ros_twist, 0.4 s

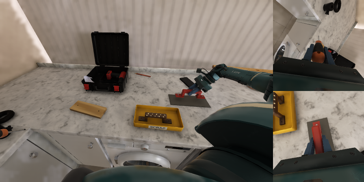R 392 -602 84, 33 49 -81, 83 -55 0, 25. L 421 271 248, 64 0 -77, 76 -10 64, 32. Base. Head -28 40. Camera 105 -41 521, 68 -36 -64, -47 -88 0

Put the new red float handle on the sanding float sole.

right_twist: {linear: {x: 0.074, y: 0.191, z: 0.063}, angular: {x: 0.01, y: 0.00, z: -0.07}}
right_gripper: {position: 0.000}
left_twist: {linear: {x: 0.000, y: 0.000, z: 0.000}, angular: {x: 0.00, y: 0.00, z: 0.00}}
left_gripper: {position: 0.000}
cmd_vel: {linear: {x: 0.000, y: 0.000}, angular: {z: 0.000}}
head: {pan: 0.00, tilt: 0.00}
